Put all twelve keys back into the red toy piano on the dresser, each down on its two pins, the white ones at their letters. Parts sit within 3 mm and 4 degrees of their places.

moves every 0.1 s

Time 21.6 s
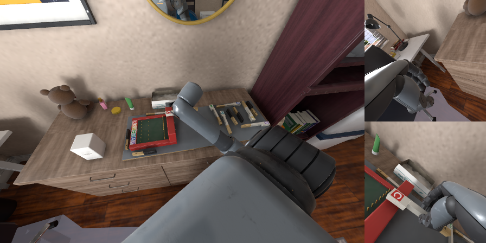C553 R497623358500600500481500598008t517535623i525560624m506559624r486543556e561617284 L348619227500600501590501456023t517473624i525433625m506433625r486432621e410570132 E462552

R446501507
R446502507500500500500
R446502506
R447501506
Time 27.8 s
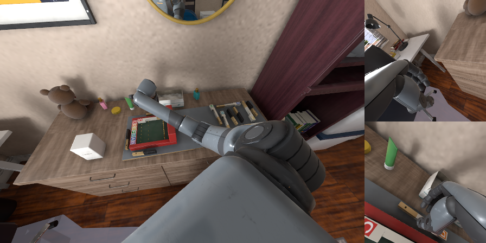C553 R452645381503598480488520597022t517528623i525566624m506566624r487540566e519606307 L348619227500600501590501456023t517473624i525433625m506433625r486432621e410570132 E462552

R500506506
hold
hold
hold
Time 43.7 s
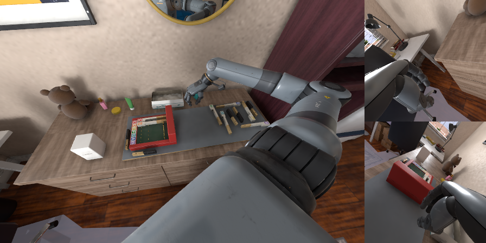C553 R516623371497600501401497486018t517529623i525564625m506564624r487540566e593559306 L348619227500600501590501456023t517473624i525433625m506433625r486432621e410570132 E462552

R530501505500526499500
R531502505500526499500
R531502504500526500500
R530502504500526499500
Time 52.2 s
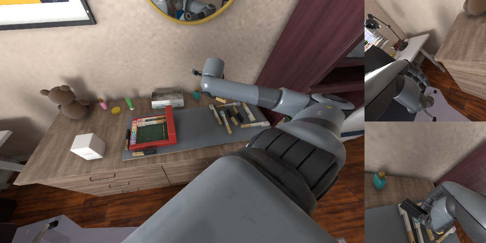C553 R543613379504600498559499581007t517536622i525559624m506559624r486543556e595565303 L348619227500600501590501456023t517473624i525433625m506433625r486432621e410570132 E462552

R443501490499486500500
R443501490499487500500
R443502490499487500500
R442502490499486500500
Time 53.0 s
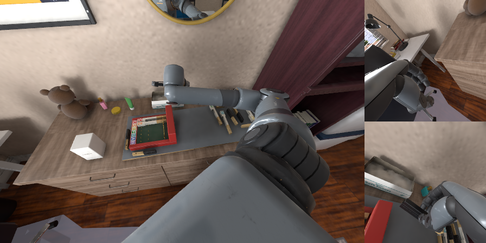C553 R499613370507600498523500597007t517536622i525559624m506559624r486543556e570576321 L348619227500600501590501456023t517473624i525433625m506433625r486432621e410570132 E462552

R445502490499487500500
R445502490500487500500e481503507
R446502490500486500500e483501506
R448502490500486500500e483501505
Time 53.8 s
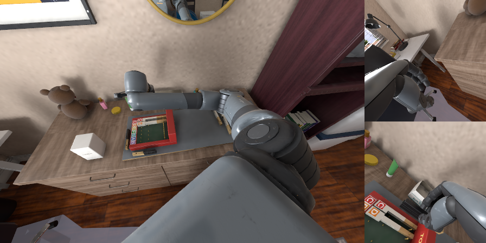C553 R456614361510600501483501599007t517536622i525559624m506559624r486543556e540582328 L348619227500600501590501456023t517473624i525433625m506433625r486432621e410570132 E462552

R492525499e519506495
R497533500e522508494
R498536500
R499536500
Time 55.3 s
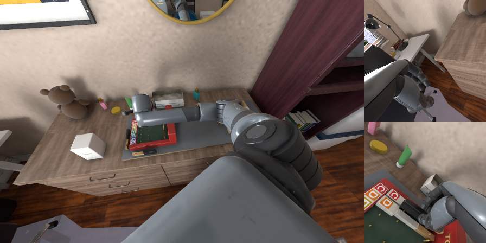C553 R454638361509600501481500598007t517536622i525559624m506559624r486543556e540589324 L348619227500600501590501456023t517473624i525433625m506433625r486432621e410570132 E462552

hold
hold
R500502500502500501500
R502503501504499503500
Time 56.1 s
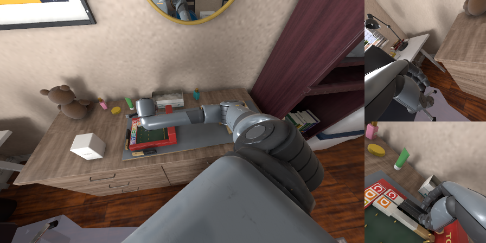C553 R455639362504600508480493598007t517536622i525559624m506559624r486543556e545590323 L347619227500600501590501456023t517473624i525433625m506433625r486432621e410570132 E462552

R498503500
hold
hold
hold
R499502499500499500500
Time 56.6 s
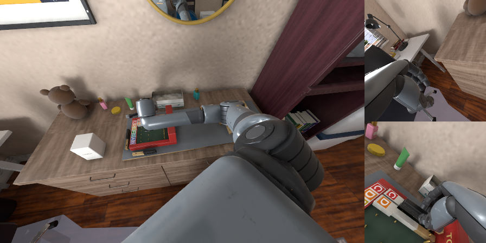C553 R455639362504600508480493598007t517536622i525559624m506559624r486543556e545591323 L348619227500600501590501456023t517473624i525433625m506433625r486432621e410570132 E462552

R498504499
R498506499
R499506499
R499506500
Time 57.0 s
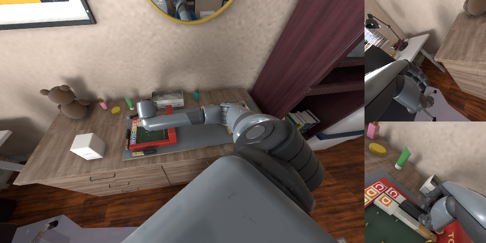C553 R456641361504600508479493598007t517536622i525559624m506559624r486543556e545591322 L348619227500600501590501456023t517473624i525433625m506433625r486432621e410570132 E462552

R499507500
R499507500
R499507500
R499506500500500502500e521494499
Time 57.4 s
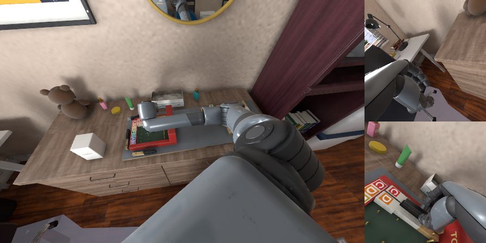C553 R456643362504600508480493598007t517536622i525559624m506559624r486543556e545592322 L348619227500600501590501456023t517473624i525433625m506433625r486432621e410570132 E462552

R500506499500500504500
R501506500499500505500
R500505500499500504500
L499502500
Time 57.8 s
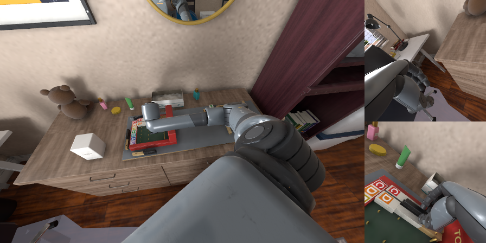C553 R456645362498600507480492598007t517536622i525559624m506559624r486543556e548592321 L347619227500600501590501456023t517473624i525433625m506433625r486432621e410570132 E462552

hold
hold
Rt501513496i499492497m500493497
Rt500504499i500497499m500498499
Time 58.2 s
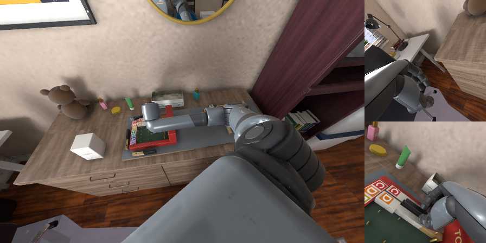C553 R456645362498600507480492598008t517535623i525559624m506559624r486543556e548592321 L348619227500600501590501456023t517473624i525433625m506433625r486432621e410570132 E462552

Rt500499500i500501500m500501500
hold
R498502500i500501500m500501500
hold
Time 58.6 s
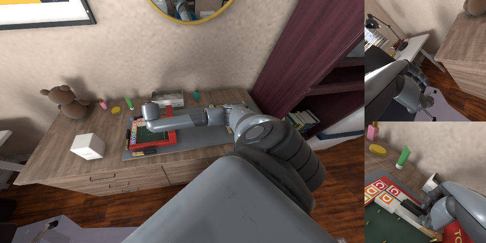C553 R456645362498600507480492598011t517534623i525561624m506561624r486543556e548592321 L348619227500600501590501456023t517473624i525433625m506433625r486432621e410570132 E462552

R499501500
R499497500
R499492500
R501484500500501500500
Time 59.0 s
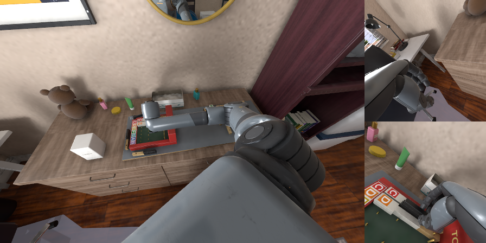C553 R456642362498600507480492598011t517534623i525561624m506561624r486543556e548591322 L348619227500600501590501456023t517473624i525433625m506433625r486432621e410570132 E462552

R505475501500503500500t500498500i500502500m500502500
R513470502500506500500t500496500i500504500m500504500
R522468502499509499500e532480502
R532471504499511499500t500496500i500503500m500503500r500498504e538477500
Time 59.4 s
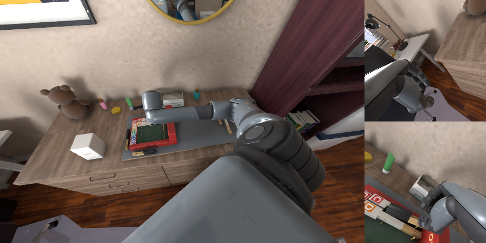C553 R463630363498600507488493599018t517531623i525565624m506565624r486543556e553587323 L348619227500600501590501456023t517473624i525433625m506433625r486432621e410570132 E462552

R538475505499513500500r500499505
R542483506499513500500t500497500r500499505
R543491506499513499500t500498501i500501500r500499506
R544498506499514499500
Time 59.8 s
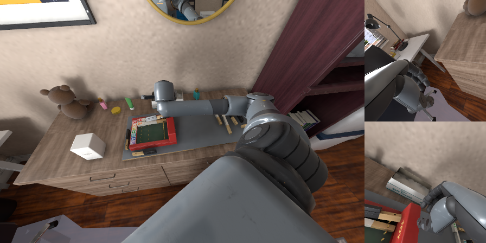C553 R484621366499600506510494599023t516527623i525566624m506566624r487541564e565581322 L348619227500600501590501456023t517473624i525433625m506433625r486432621e410570132 E462552

R543501506499514499500m500501501r500499504
R543502506499513499500e543474482
R543502506499513499500e541471481
R543502506499513500500e538472479
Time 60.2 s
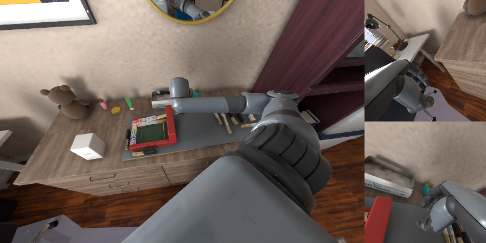C553 R504621370501600505530495595024t516527624i525567624m506567625r487540566e578574317 L348619227500600501590501456023t517473624i525433625m506433625r486432621e410570132 E462552

R543502507499513500500e536471478
R542502507499514499500e532470479
R541502506499514499500
R541502506499513500500
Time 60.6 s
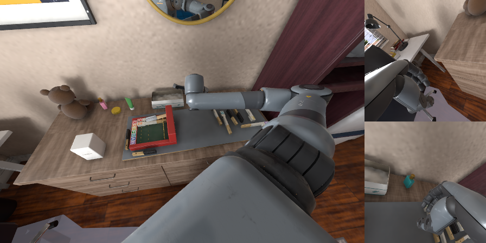C553 R524621373501600504549496587024t516527624i525567624m506567625r487540566e589564310 L348619227500600501590501456023t517473624i525433625m506433625r486432621e410570132 E462552

R542502507499513500500
R543501507499513500500
R544501507500513499500
R544502507500514499500
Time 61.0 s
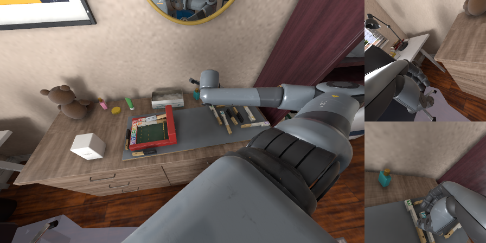C553 R542621376501600503563497578024t516527624i525567624m506567625r487540566e596557303 L348619227500600501590501456023t517473624i525433625m506433625r486432621e410570132 E462552

R544502507499514500500
R545502507499514500500e511509481
R544502506499513500500e510507482
R543502506500513500500e507508486
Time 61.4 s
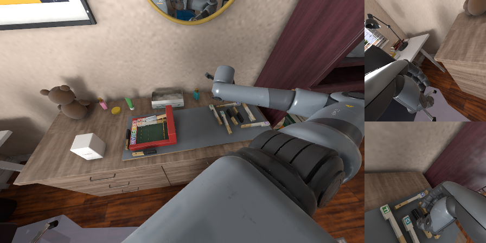C553 R565621380501600501579499561024t516527624i525567624m506567625r487540566e601559295 L348619227500600501590501456023t517473624i525433625m506433625r486432621e410570132 E462552

R544504506500514500500e505509489
R544510506499513500500e502508494
R543517506499513500500
R544524506500513500500
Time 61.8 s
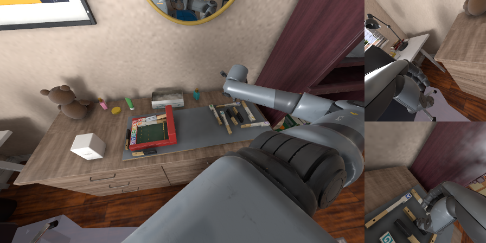C553 R585627383500600500590500544024t516527624i525567624m506567625r487540566e603562291 L348619227500600501590501456023t517473624i525433625m506433625r486432621e410570132 E462552

R544529506500513500500
R544531505500513500500
R542530504500514500500
R536528503500513500500
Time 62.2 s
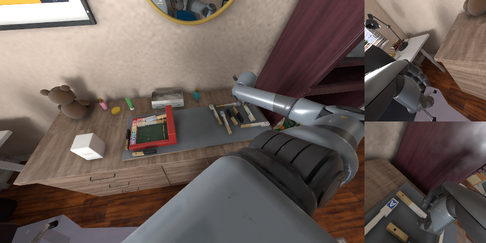C553 R604640386500600500597500524024t516527624i525567624m506567625r487540566e602567291 L348619227500600501590501456023t517473624i525433625m506433625r486432621e410570132 E462552

R530525502500511500500
R520518501500508500500
R511510499500505500500
R504505498
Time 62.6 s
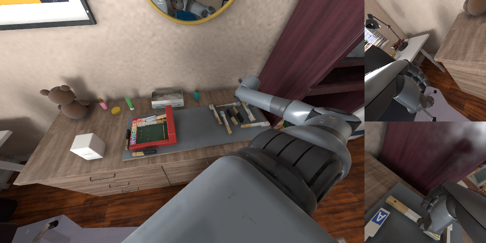C553 R613647387499600499599501514024t516527624i525567624m506567625r487540566e599571293 L348619227500600501590501456023t517473624i525433625m506433625r486432621e410570132 E462552

hold
hold
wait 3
R499499497
hold
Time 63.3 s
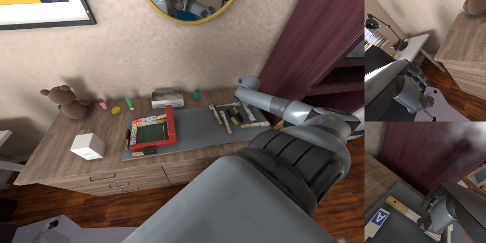C553 R613647387500600499599500515024t516527624i525567624m506567625r487540566e599572293 L348619227500600501590501456023t517473624i525433625m506433625r486432621e410570132 E462552

R500499498
Re492506511
hold
hold
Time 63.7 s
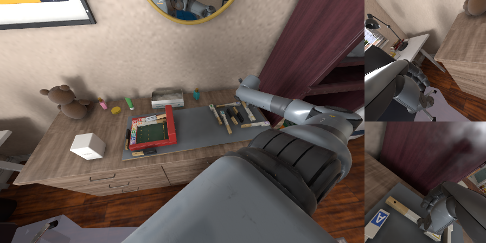C553 R613647388500600499599500515024t516527624i525567624m506567625r487540566e600570294 L348619227500600501590501456023t517473624i525433625m506433625r486432621e410570132 E462552

R499502497
R499506496
R499510496
R499513497
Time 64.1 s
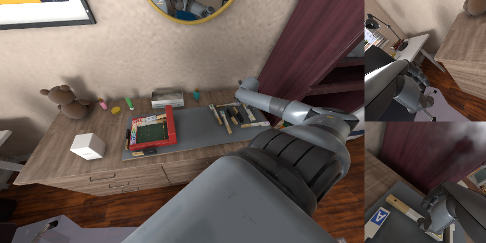C553 R613650387500600499599500514024t516527624i525567624m506567625r487540566e599571294 L348619227500600501590501456023t517473624i525433625m506433625r486432621e410570132 E462552

R499515498
R499514498t500502500i500498500m500498499
R499510497t501506499m500497499
R499506497t500502500i500499500m500498500
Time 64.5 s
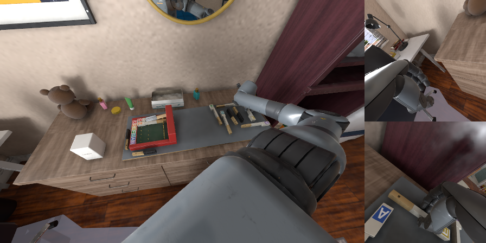C553 R613655387500600499599501515019t517530623i525565624m506565624r487540566e598575295 L348619227500600501590501456023t517473624i525433625m506433625r486432621e410570132 E462552

R499502497t501506499i500498500m500497500
Rt500498500i500500501m500500501
Rt500501500i500498500m500498500
Rt500502501i500495500m500495500
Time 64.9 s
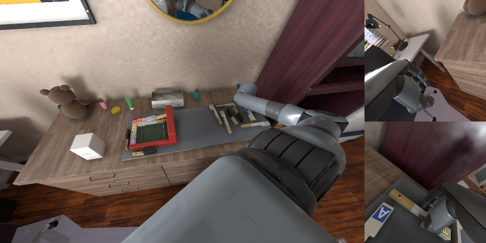C553 R613656388500600499599500515016t517531623i525564625m506563625r487540566e597575295 L348619227500600501590501456023t517473624i525433625m506433625r486432621e410570132 E462552

R499500497i499494500
Rt500504500i500495500m500495500
Rt500502499i500499499m500499499
Rt501510497i500496498m500496498r500500499
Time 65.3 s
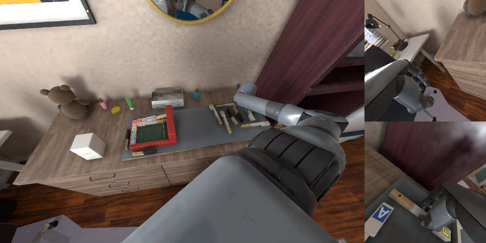C553 R613656388500600499599500515011t517533624i525560625m506559625r487540566e597575295 L348619227500600501590501456023t517473624i525433625m506433625r486432621e410570132 E462552

Rt502519493i499492497m500492496r500500497
Rt502523491i499489496m500489495
Rr500500497
Ri499488496r500500497
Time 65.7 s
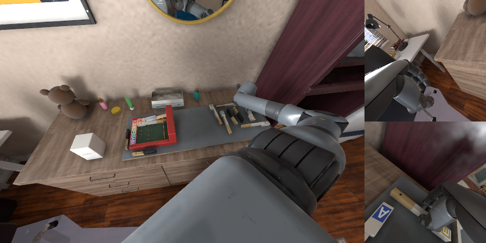C553 R613656387500600499599501515008t517535623i525560624m506559624r487540563e597575295 L348619227500600501590501456023t517473624i525433625m506433625r486432621e410570132 E462552

Rr500500497
Rr500500497
hold
Rr500501497
hold
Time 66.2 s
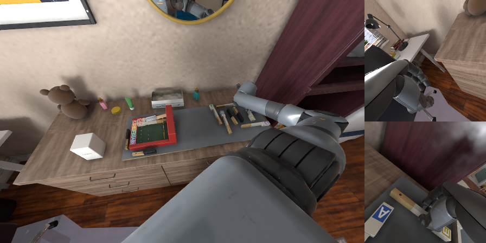C553 R613656388500600499599501515008t517535623i525559625m506559624r487541559e597575295 L348619227500600501590501456023t517473624i525433625m506433625r486432621e410570132 E462552

R499498497
R499494497r500501499
R499487497
R496476496500497500500
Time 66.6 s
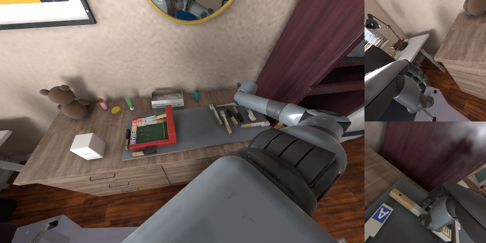C553 R613653388500600499599500515008t517535623i525559625m506559624r487542557e598574294 L348619227500600501590501456023t517473624i525433625m506433625r486432621e410570132 E462552

R491467495500492500500e504486501
R484462493500486500500 L498502499
R477461492500479500500
R471461491499476500500
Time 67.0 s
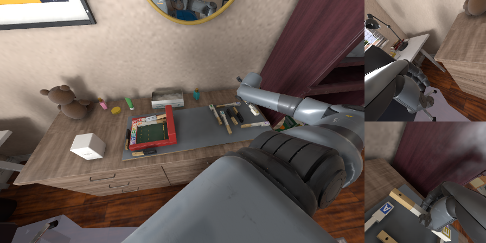C553 R607637386500600500594500535008t517535623i525559625m506559624r487542557e604564288 L348619227500600501590501456023t517473624i525433625m506433625r486432621e410570132 E462552

R468461492499474500500
R466464492500474500500e506490488
R468468492500476500500e504497490
R479480495499485500500e500505498 L498502499
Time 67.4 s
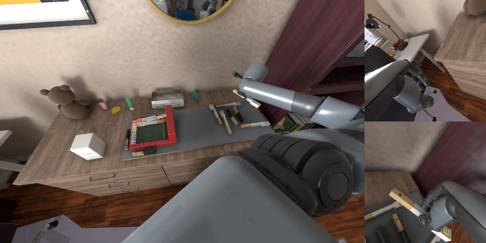C553 R594621383500600501574499567008t517535623i525559625m506559624r487542557e608559279 L348619227500600501590501456023t517473624i525433625m506433625r486432621e410570132 E462552

R491494497e498504504
hold
hold
hold
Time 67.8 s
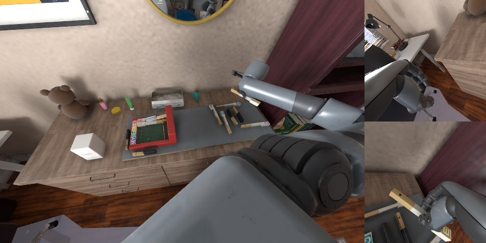C553 R592619383500600500571500571008t517535623i525559625m506559624r487542557e608560279 L347619227500600501590501456023t517473624i525433625m506433625r486432621e410570132 E462552

hold
R498501497 L498502501
L499502501
hold
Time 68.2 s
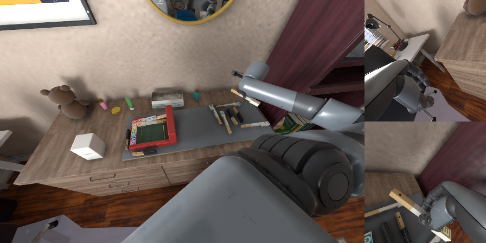C553 R593619383500600500571500570008t517535623i525559625m506559624r487542557e608560279 L348619227500600501590501456023t517473624i525433625m506433625r486432621e410570132 E462552

R498501498
hold
hold
R485495495500488500500e499512498
R472491492500477500500e500516492
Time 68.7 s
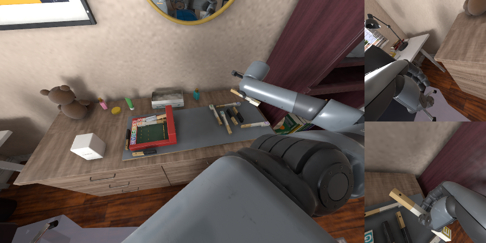C553 R591618382500600500566500575008t517535623i525559625m506559624r487542557e609562277 L348619227500600501590501456023t517473624i525433625m506433625r486432621e410570132 E462552

R467493491500474500500e499519491
R467498492500474500500e498516495
R466501492500474500500
R466501492500474500500
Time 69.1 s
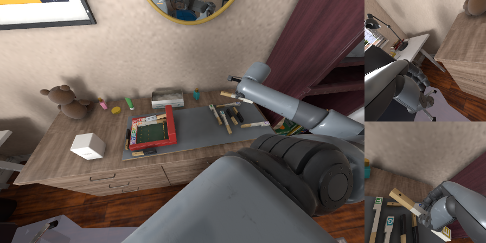C553 R577616379500600500532500595008t517535623i525559625m506559624r487542557e609567272 L348619227500600501590501456023t517473624i525433625m506433625r486432621e410570132 E462552

R468501492500474500500e497509501
R468501492500474500500e497511501
R467501492500474500500
R466501491500474500500
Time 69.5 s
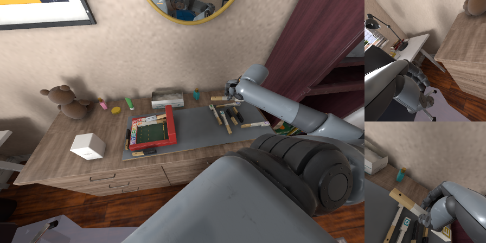C553 R563616376500600501492499600008t517535623i525559625m506559624r487542557e609569271 L348619227500600501590501456023t517473624i525433625m506433625r486432621e410570132 E462552

R466501492500474500500t503520493r500501499 L498502499
R466501492499474500500
R466501492499474499500 L498502500
R467501492500474500500
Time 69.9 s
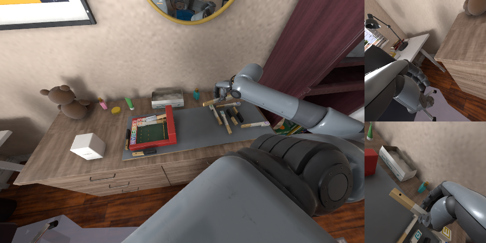C553 R551616373500600500459500591008t517535623i525559625m506559624r486543556e609565275 L348619227500600501590501456023t517473624i525433625m506433625r486432621e410570132 E462552

R467501492500474500500
R468501491500474500500
R468501491500474500500e494491522
R468501492500475500500e492494524
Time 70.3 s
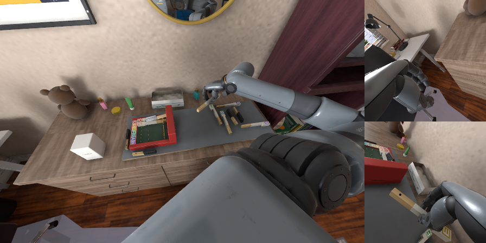C553 R536616369500600501423499564008t517535623i525559625m506559624r486543556e607561282 L348619227500600501590501456023t517473624i525433625m506433625r486432621e410570132 E462552

R468501493500475499500e490496526
R468501492500474499500 L498502501
R468500492500474500500
R468500493500474500500
